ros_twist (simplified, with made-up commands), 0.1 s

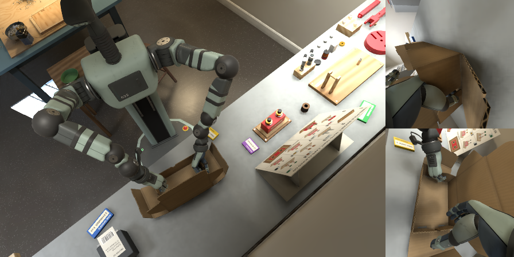R 504 -76 146, -19 -23 -95, 62 72 -30, 56, tips 13 2 106, 18 69 106, 3 71 105, -11 71 102. L 529 133 29, 75 20 -63, -6 97 23, 0, tips 13 -33 104, 18 -44 105, 3 -43 104, -11 -40 102. Base. Camera 903 73 1170, -47 8 -88, 43 89 -15

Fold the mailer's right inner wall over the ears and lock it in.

right_twist: {linear: {x: 0.112, y: -0.229, z: 0.047}, angular: {x: 0.42, y: -0.54, z: 1.23}}
right_gripper: {position: 0.054}
right_thumb: {thumb_x: 0.000, thumb_y: 0.030, thumb_z: 0.004}
right_index: {index_x: 0.000, index_y: 0.000, index_z: 0.000}
right_middle: {middle_x: 0.000, middle_y: 0.000, middle_z: 0.000}
right_ring: {ring_x: 0.000, ring_y: 0.000, ring_z: 0.000}
left_twist: {linear: {x: 0.000, y: 0.000, z: 0.000}, angular: {x: 0.00, y: 0.00, z: 0.00}}
left_gripper: {position: 0.001}
left_thumb: {thumb_x: 0.000, thumb_y: 0.000, thumb_z: 0.000}
left_index: {index_x: 0.000, index_y: 0.000, index_z: 0.000}
left_middle: {middle_x: 0.000, middle_y: 0.000, middle_z: 0.000}
left_ring: {ring_x: 0.000, ring_y: 0.000, ring_z: 0.000}
cmd_vel: {linear: {x: 0.000, y: 0.000}, angular: {z: 0.00}}
